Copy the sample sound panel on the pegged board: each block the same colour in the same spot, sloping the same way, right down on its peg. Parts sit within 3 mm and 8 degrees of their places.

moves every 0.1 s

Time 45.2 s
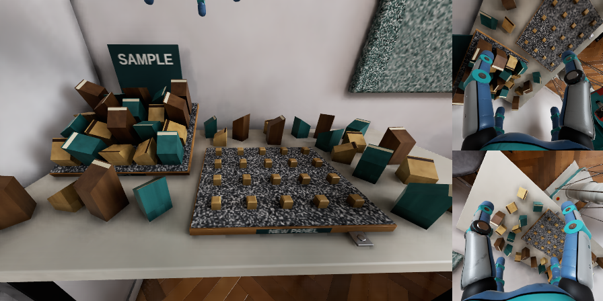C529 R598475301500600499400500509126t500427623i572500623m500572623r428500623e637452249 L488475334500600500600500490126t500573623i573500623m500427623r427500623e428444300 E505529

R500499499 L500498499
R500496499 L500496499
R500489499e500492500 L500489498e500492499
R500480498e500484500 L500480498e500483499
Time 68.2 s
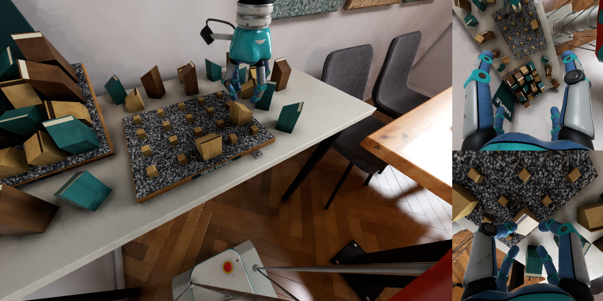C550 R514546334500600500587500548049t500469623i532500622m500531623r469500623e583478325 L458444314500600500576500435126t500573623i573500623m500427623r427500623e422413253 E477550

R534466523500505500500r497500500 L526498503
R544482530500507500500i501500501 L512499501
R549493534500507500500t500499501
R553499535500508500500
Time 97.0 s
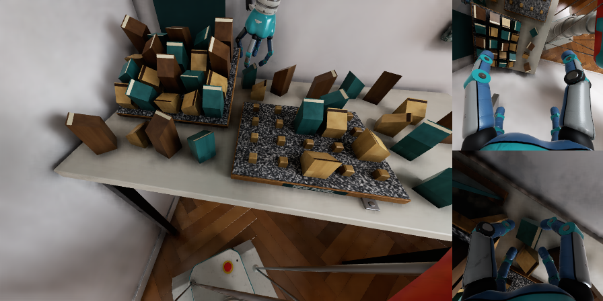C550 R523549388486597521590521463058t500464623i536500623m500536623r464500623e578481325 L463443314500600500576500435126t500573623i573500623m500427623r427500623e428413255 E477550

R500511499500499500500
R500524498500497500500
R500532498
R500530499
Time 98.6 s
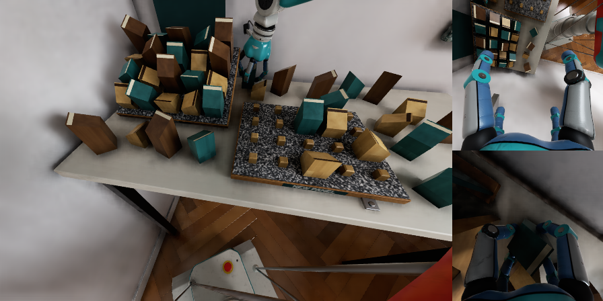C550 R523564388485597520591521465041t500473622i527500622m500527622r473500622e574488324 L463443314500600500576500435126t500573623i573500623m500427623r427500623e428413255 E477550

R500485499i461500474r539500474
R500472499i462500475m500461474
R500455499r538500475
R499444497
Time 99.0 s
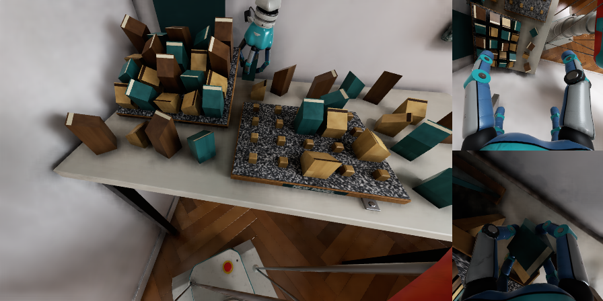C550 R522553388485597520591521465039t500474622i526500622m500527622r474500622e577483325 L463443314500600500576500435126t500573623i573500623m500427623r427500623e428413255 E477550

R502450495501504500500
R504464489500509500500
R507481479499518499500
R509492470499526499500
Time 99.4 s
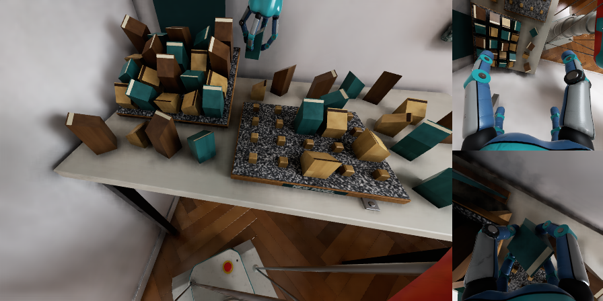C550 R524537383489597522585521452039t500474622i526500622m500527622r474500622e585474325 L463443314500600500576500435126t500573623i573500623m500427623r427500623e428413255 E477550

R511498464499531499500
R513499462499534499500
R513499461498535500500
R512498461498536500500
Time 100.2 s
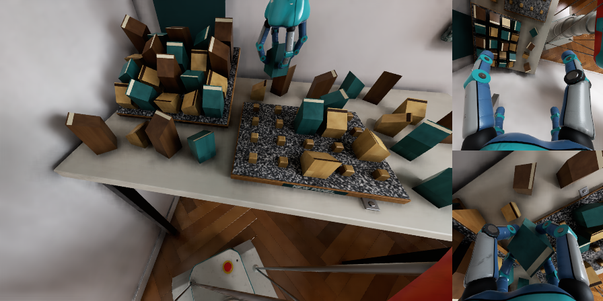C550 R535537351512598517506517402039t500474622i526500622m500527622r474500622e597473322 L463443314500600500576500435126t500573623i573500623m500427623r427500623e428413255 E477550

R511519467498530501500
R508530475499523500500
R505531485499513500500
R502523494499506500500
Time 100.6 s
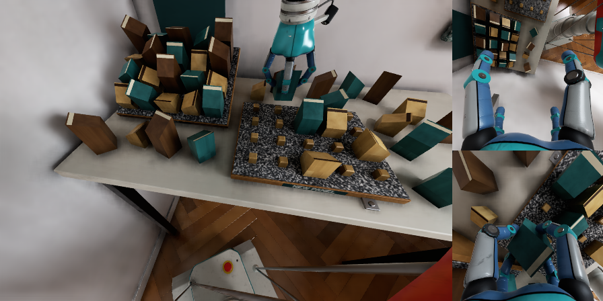C550 R539548340517598510473515405039t500474622i526500622m500527622r474500622e599479320 L463443314500600500576500435126t500573623i573500623m500427623r427500623e428413255 E477550

R500512498e498504500
R500504499
hold
hold
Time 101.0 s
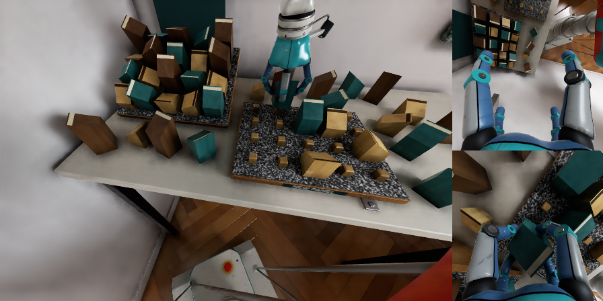C550 R539552340517598510471514405039t500474622i526500622m500527622r474500622e598481320 L463443314500600500576500435126t500573623i573500623m500427623r427500623e428413255 E477550

hold
R500503500502503501500
R500507500503505502500
R501509499502503502500
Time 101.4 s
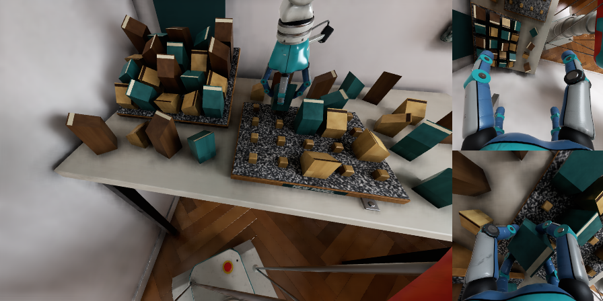C550 R539554340516598511467516407039t500474622i526500622m500527622r474500622e598482320 L463443314500600500576500435126t500573623i573500623m500427623r427500623e428413255 E477550

R501508499501501501500
R500508499
R500509500t500527486i463501476r538501475
R500508500
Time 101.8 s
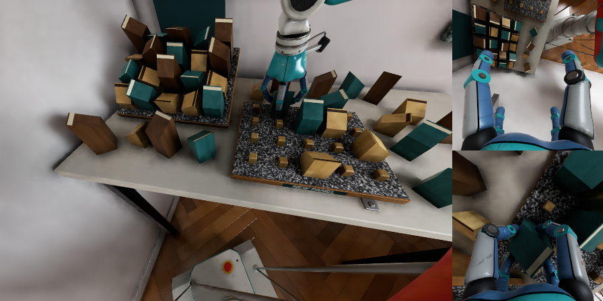C550 R539559340516598511467516407039t500474622i526500622m500527622r474500622e598484319 L463443314500600500576500435126t500573623i573500623m500427623r427500623e428413255 E477550

R500505500
R500502500
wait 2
Rt500521490i470501484m500468482r531501483
R500500500t500507497i489500496m500488496r512500496
R500499500t500499500i501500500m500501500r499500500
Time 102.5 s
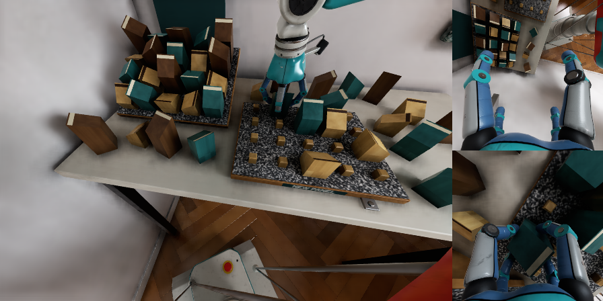C550 R539559340516598512467516407040t500473622i527500622m500527622r473500622e598485319 L463443314500600500576500435126t500573623i573500623m500427623r427500623e428413255 E477550

R500497500t500498500i502500500m500502500r498500500
R500489499t500497500i502500500m500503500r497500500
R500478499
R500463500i501500500
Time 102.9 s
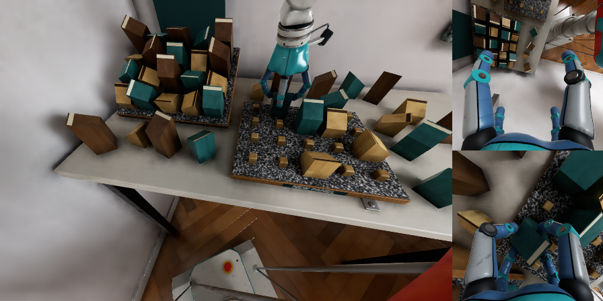C550 R539553340515598512467516407047t500470622i529500622m500530622r470500622e599483319 L463443314500600500576500435126t500573623i573500623m500427623r427500623e428413255 E477550

R499455503
R496463516498498502500i501500500m500501500r499500500
R491479529496496504500t500499500m500501500r498500500
R486495544494495507500t500498501i502500501m500502501
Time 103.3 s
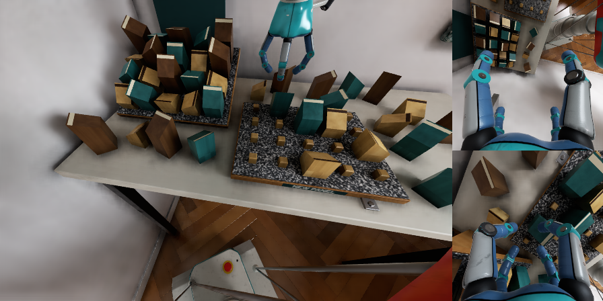C550 R536541349511599508469511405048t500470622i530500622m500531622r469500622e598476321 L463443314500600500576500435126t500573623i573500623m500427623r427500623e428413255 E477550

R483507553493494508500i503500501r498500501
R484522548494494507500t500498501r498500501
R488533536495495506500m500501500
R494531520498497504500
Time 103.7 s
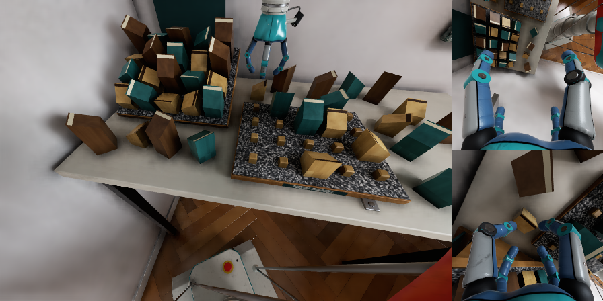C550 R530551367501600499476499403052t500468623i533500623m500533623r467500623e586482323 L463444314500600500576500435126t500573623i573500623m500427623r427500623e428413255 E477550

R498522508t500499500
R500512501
R500505499500500500500
hold
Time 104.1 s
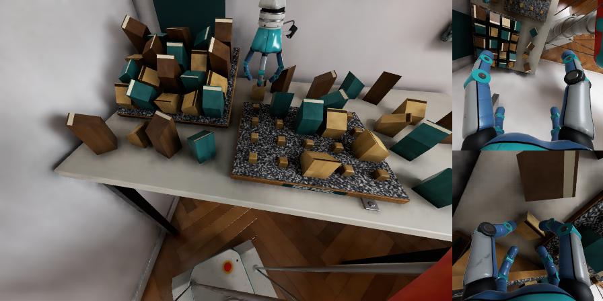C550 R529556369500600500477500403053t500467623i533500623m500533623r467500623e583485323 L463443314500600500576500435126t500573623i573500623m500427623r427500623e428413255 E477550

hold
R501499499
hold
hold
hold
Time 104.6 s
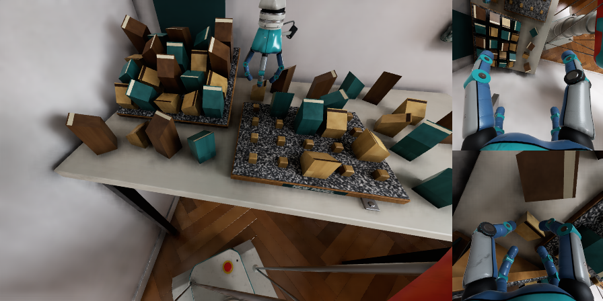C550 R529556369500600500477500403053t500467623i533500623m500533623r467500623e583486323 L463443314500600500576500435126t500573623i573500623m500427623r427500623e428413255 E477550

R500508499500499500500
R500517499
R500522499500499500500
R500521499
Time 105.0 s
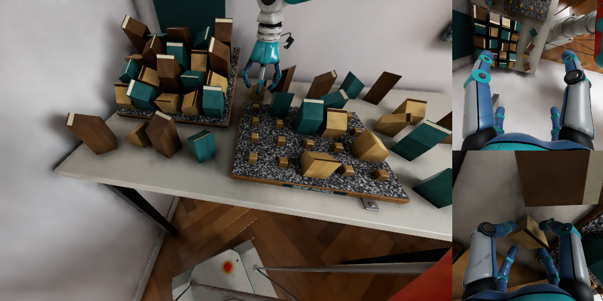C550 R529564368500600499478499403053t500467623i533500623m500533623r467500623e581489323 L463443314500600500576500435126t500573623i573500623m500427623r427500623e428413255 E477550

R500513499
hold
R500499499
hold
Rt500504500i496500500m500496500r504500500
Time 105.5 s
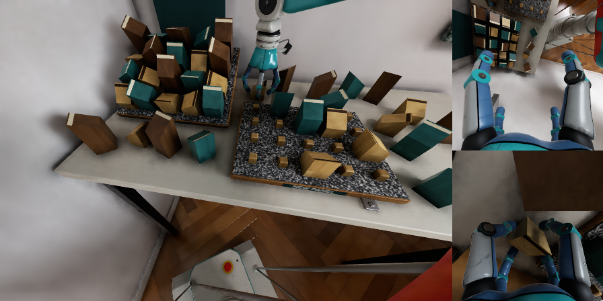C550 R529567368500600500478500402053t500467623i533500623m500533623r467500623e580491322 L463443314500600500576500435126t500573623i573500623m500427623r427500623e428413255 E477550

Ri495500500m500495500r505500500
R500499500t500504500m500495500r505500500
R500500500t500504500i495500500m500495500r505500500
Rt500504500i496500500m500495500r504500500
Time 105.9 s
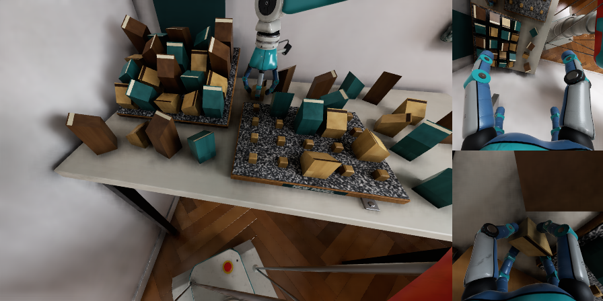C550 R529567369500600500478500402043t500472623i528500623m500528623r472500623e580491322 L463443314500600500576500435126t500573623i573500623m500427623r427500623e428413255 E477550

Rt500502500i496500499m500496499r504500499
Rt500512495i480500491m500480491r520500491
R501498499t500522489i467500481m500467481r533500481
R501496498t500524487i466500479m500466479r535500479
R500486495500497500500t500522488i468500481m500468481r533500480
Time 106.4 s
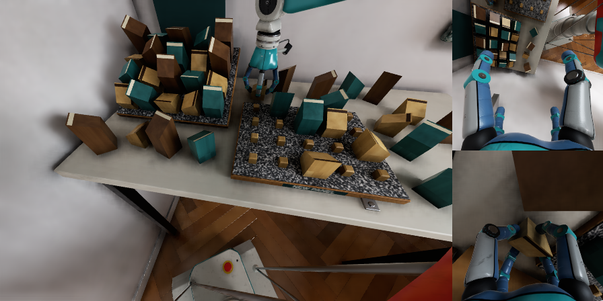C550 R529566368500600499478500402038t500474622i525500622m500525622r474500622e580491322 L463443314500600500576500435126t500573623i573500623m500427623r427500623e428413255 E477550

R498474490500493500500r533500481
R495459476501485500500t500522489i467500481m500467481r534500480
R493448460501475500500t500523488i466500480m500466480r534500479
R491449447500467500500
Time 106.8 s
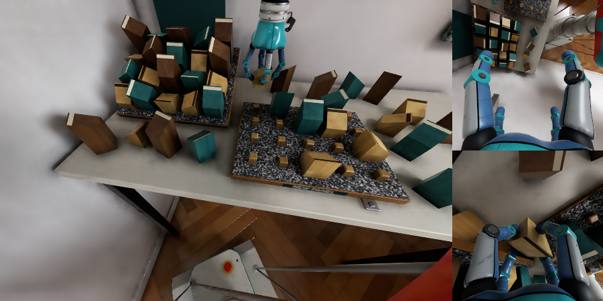C550 R527548356500600501506501400037t500475622i525500622m500526622r475500622e589483323 L463443314500600500576500435126t500573623i573500623m500427623r427500623e428413255 E477550

R490458440499462499500
R489475438499460499500
R489489438500459499500e504494500
R489497437500459499500e497497502
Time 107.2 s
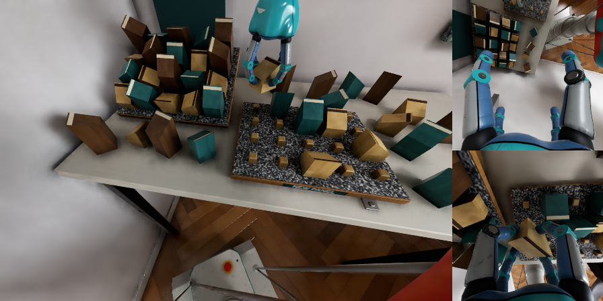C550 R522539330500600501561501421037t500475622i525500622m500526622r475500622e593476322 L463443314500600500576500435126t500573623i573500623m500427623r427500623e428413255 E477550

R489499438499460500500
R488504439499461500500
R489510441499462499500
R491523450499468499500
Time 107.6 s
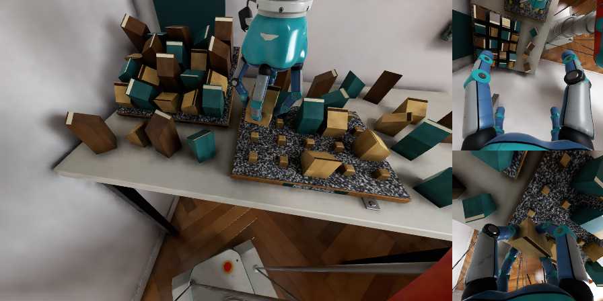C550 R517542305500600500594500466037t500475622i525500622m500526622r475500622e587479324 L463443314500600500576500435126t500573623i573500623m500427623r427500623e428413255 E477550

R493533463500476500500
R496531479500486501500
R499522491
R501511498500499500500
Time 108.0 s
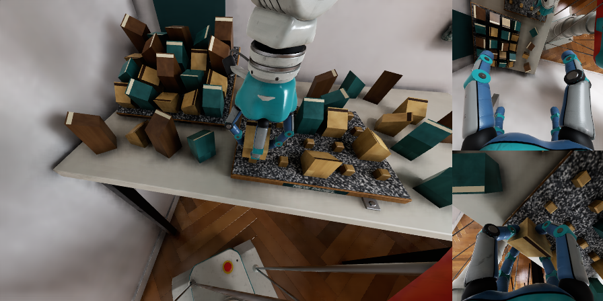C550 R516554297500600500599500483037t500475622i525500622m500526622r475500622e582488323 L463443314500600500576500435126t500573623i573500623m500427623r427500623e428413255 E477550

R500503499
R500500499
hold
hold
hold
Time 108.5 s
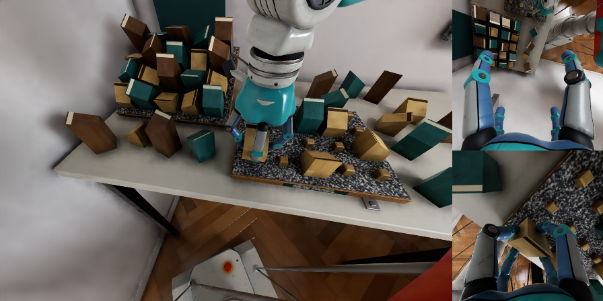C550 R516555297500600500599500483037t500475622i525500622m500526622r475500622e582488323 L463443314500600500576500435126t500573623i573500623m500427623r427500623e428413255 E477550

R501502499
R501506498499500500500
R501508498
R501508499
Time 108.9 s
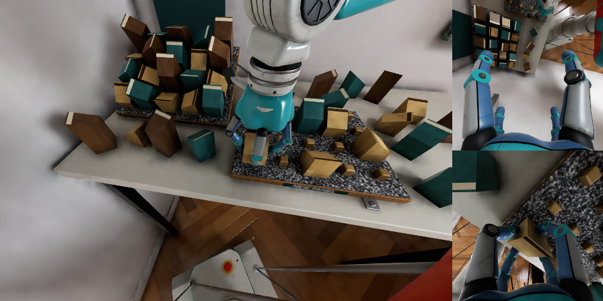C550 R516558296500600499599500483037t500475622i525500622m500525622r475500622e583490322 L463443314500600500576500435126t500573623i573500623m500427623r427500623e428413255 E477550

R500508499
R500509499
R501508499
R501505499
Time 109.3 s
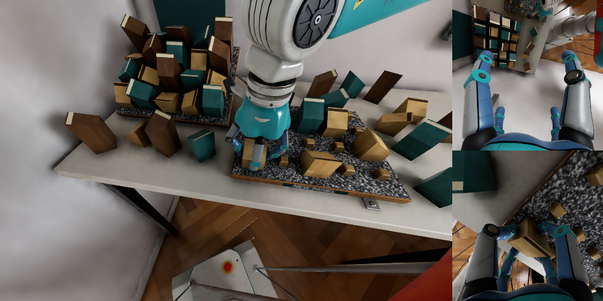C550 R516562296500600499599500483037t500475622i525500622m500525622r475500622e583492321 L463443314500600500576500435126t500573623i573500623m500427623r427500623e428413255 E477550

R500502499
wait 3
Rt500512495i481500492m500481492r519500492
R501501499t500499500i499500500m500499500r501500500
R501500499t500498500i501500500m500501500r499500500
R500498499t500498500i502500500m500502500r498500500
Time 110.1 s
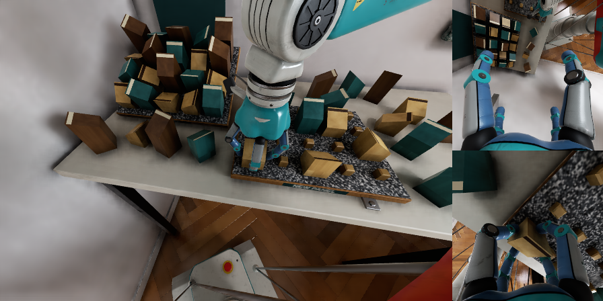C550 R516562296500600499599500483041t500473622i527500622m500527622r473500622e583492321 L463443314500600500576500435126t500573623i573500623m500427623r427500623e428413255 E477550

R500490499t500497500i503500500m500503500r497500500
R499479499
R492464501500502500500i502500500m500502500r498500500
R483455504500504500500m500502500r498500500e483475509
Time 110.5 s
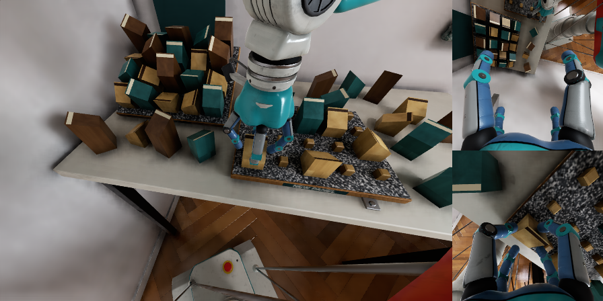C550 R515553297500600499598500482046t500470622i530500622m500530622r470500622e581488323 L463443314500600500576500435126t500573623i573500623m500427623r427500623e428413255 E477550

R466463508500507500500i502500500m500502500r498500500
R452478512500511500500t500498500m500502500r498500500
R443490513500513500500t500498501i502500501r498500501
R440496514501513500500t500498501m500502501
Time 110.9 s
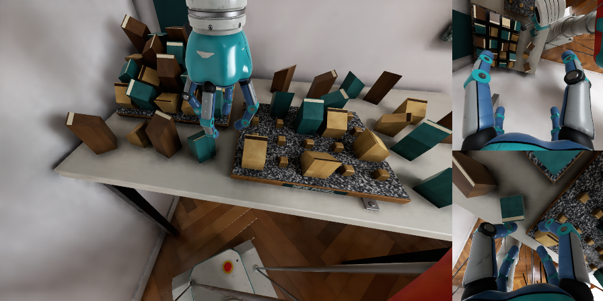C550 R496543301500600499595500468050t500469622i532500623m500532623r468500623e565484325 L463443314500600500576500435126t500573623i573500623m500427623r427500623e428413255 E477550

R439498515501514500500
R441499514501514500500t500499500i501500500r499500500
R452499511500511501500t500499500
R465500508500508501500
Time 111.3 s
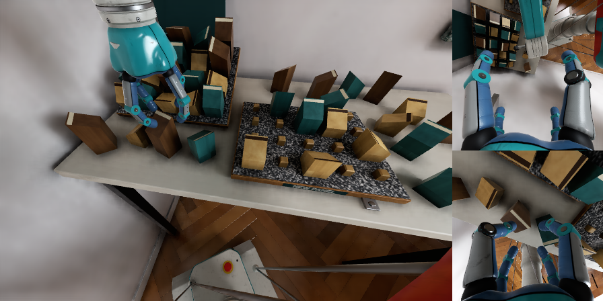C550 R472544307501600499587499451053t500467623i533500623m500533623r467500623e543484320 L463443314500600500576500435126t500573623i573500623m500427623r427500623e428413255 E477550

R481503505
R493505502
R499505500501501501500
hold
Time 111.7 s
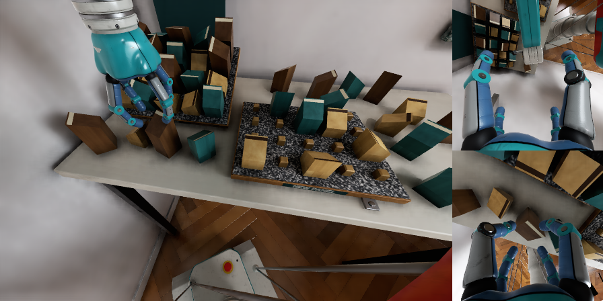C550 R467546309500600500585500447053t500467623i533500623m500533623r467500623e538485318 L463443314500600500576500435126t500573623i573500623m500427623r427500623e428413255 E477550

R500500499
hold
hold
R501499499
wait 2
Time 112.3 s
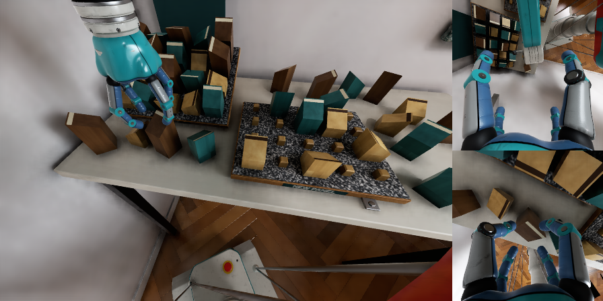C550 R467546309500600500585500447053t500467623i533500623m500533623r467500623e538485318 L463443314500600500576500435126t500573623i573500623m500427623r427500623e428413255 E477550

R501508499
R502517498
R502523498
R501521499
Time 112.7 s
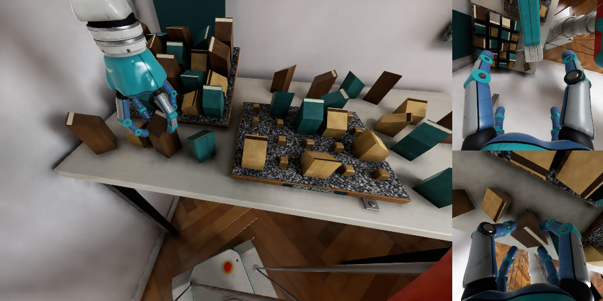C550 R467553309500600500585500447053t500467623i533500623m500533623r467500623e538488317 L463443314500600500576500435126t500573623i573500623m500427623r427500623e428413255 E477550

R501513499
hold
R500499499
hold
Rt500504500i496500500m500495500r504500500
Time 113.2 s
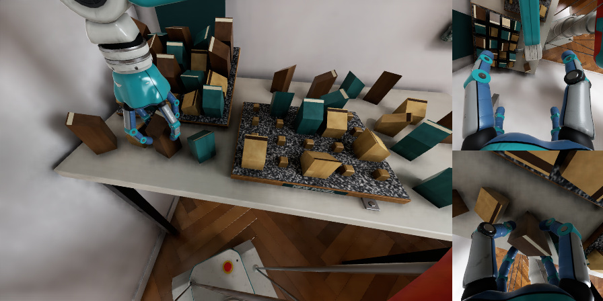C550 R467556309500600500585500447053t500467623i533500623m500533623r467500623e538490316 L463443314500600500576500435126t500573623i573500623m500427623r427500623e428413255 E477550

R500499499i495500500m500494500r505500500
Rt500504500i495500500r505500500
R500500499t500504500i495500500m500494500r505500500
Rt500504500i495500500r505500500
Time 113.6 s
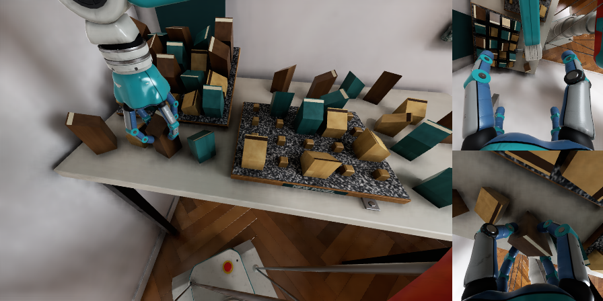C550 R467556309500600500585500447043t500471623i528500623m500528624r472500623e538490316 L463443314500600500576500435126t500573623i573500623m500427623r427500623e428413255 E477550

Rt500501500i499500499m500498499r502500499
Rt500510496i483500493m500482492r517500493
Rt500520490i470500483m500469482r530500483
R501496499t500524488i465500480m500465479r534500480
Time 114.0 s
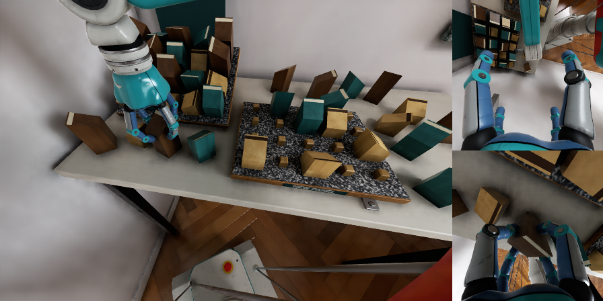C550 R467557309500600500585500447039t500473622i526500622m500525622r474500622e538490316 L463443314500600500576500435126t500573623i573500623m500427623r427500623e428413255 E477550

R501485499
R502472500t500524487i465500479m500465478r534500479
R510458501
R522446503500498500500
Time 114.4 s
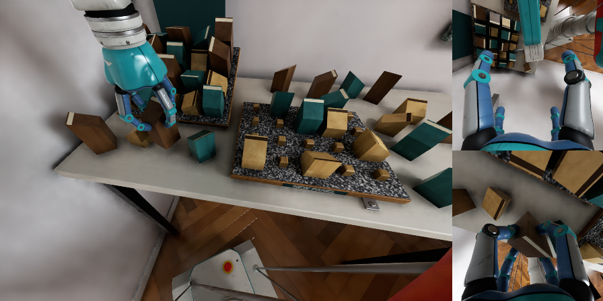C550 R469546309500600500585500447037t500474622i526500622m500525622r475500622e540485319 L463443314500600500576500435126t500573623i573500623m500427623r427500623e428413255 E477550

R540442507500496500500
R555447510500495499500
R564464512500494499500
R567479512500493499500
